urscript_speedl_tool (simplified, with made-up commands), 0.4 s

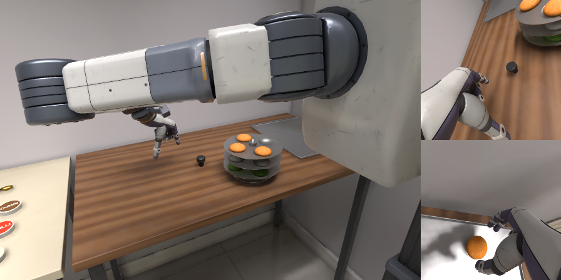R 490 415 1075, 0 100 0, 100 0 -8, 67, tips 15 6 125, 24 88 126, 6 87 125, -10 40 66, -21 39 59. L -157 381 780, 0 100 0, -53 0 -85, 71, tips 15 12 123, 15 -104 124, 6 -44 75, -10 -41 66, -21 -40 59. Base. Camera 484, -1 42 91, 100 3 0

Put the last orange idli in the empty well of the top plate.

right: speedl(in_tool([-0.002, 0.000, 0.096, 0.01, -0.02, 0.00]), a=5)
right: rq_move(78)
right: set_thumb([0.000, 0.000, 0.000])
right: set_index([0.000, 0.000, 0.000])
right: set_middle([0.000, 0.000, 0.000])
right: set_ring([0.000, 0.000, 0.000])
right: set_little([0.000, 0.000, 0.000])
left: speedl(in_tool([0.000, 0.000, 0.000, 0.00, 0.00, 0.00]), a=5)
left: rq_move(67)
left: set_thumb([0.000, 0.000, 0.000])
left: set_index([0.000, 0.000, 0.000])
left: set_middle([0.000, 0.000, 0.000])
left: set_ring([0.000, 0.000, 0.000])
left: set_little([0.000, 0.000, 0.000])
set_base([0.000, 0.000, 0.000])
